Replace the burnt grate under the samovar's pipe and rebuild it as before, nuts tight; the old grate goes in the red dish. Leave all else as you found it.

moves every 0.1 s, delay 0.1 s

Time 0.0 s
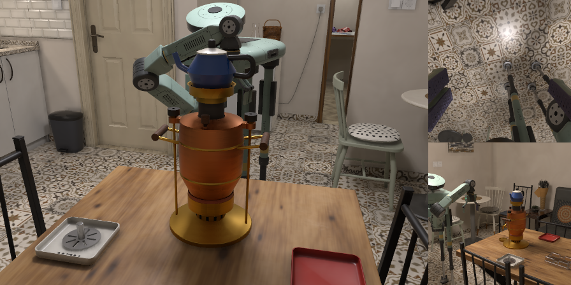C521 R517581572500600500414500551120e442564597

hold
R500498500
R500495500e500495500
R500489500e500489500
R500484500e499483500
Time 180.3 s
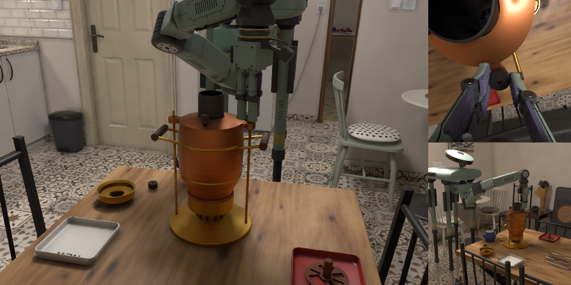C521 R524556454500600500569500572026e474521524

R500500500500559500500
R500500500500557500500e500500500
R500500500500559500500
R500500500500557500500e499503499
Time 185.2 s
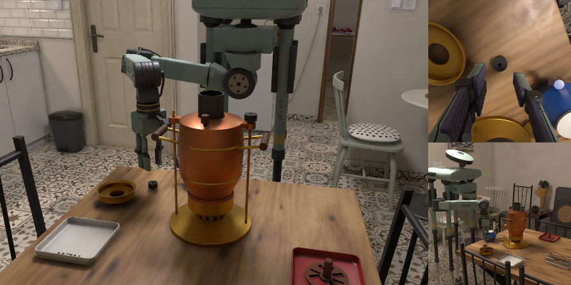C521 R459611503500600500566500575037e437555591

R500510500
hold
R500500500
R500500500
R500505500
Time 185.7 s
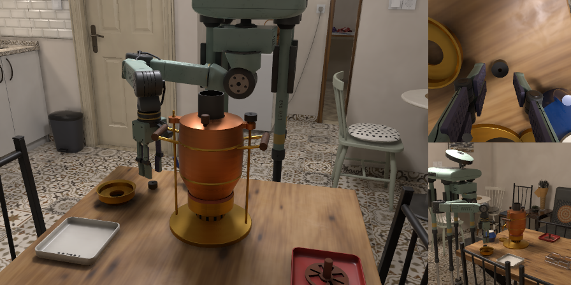C521 R459614503499600500563500578037e437556590

R500512500
R500517500
R501517500
R501515500
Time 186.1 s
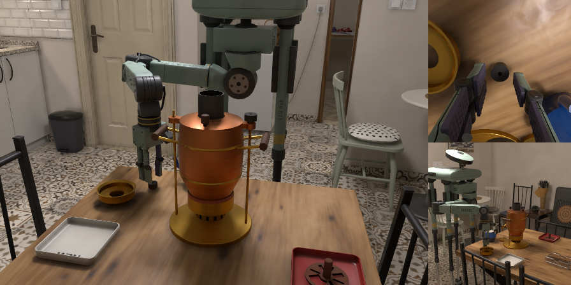C521 R459619503500600500563500577037e437559590

R500512500
R500509500
hold
R500501500
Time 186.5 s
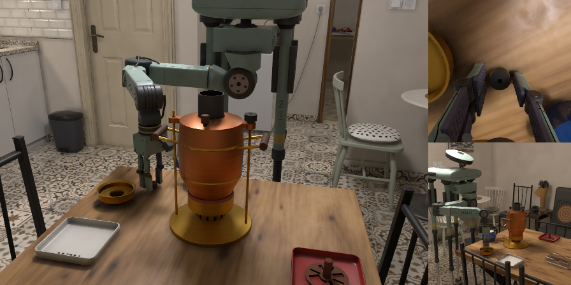C521 R459624503500600500563500577037e436561590

R500500500500500500481
hold
hold
hold
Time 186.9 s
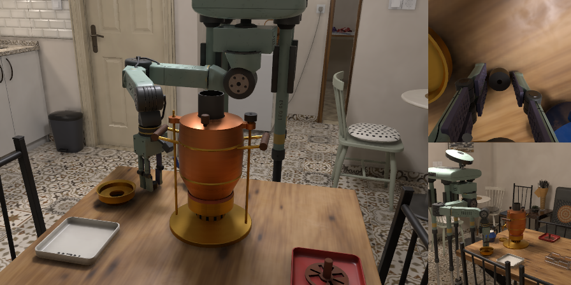C521 R459624503500600500563500578032e436561590

hold
hold
R500498500
R500491500
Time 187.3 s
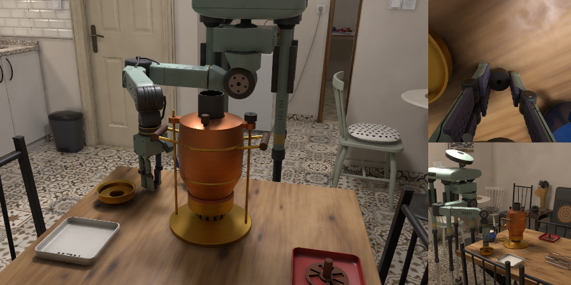C521 R459624503500600500563500577026e436561590

R500484500
R500480500
R500481500
R500487500
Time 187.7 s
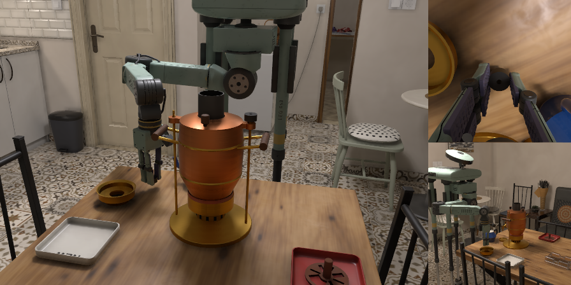C521 R459617503499600500563500578026e437557590

hold
hold
hold
R500488500500493500500
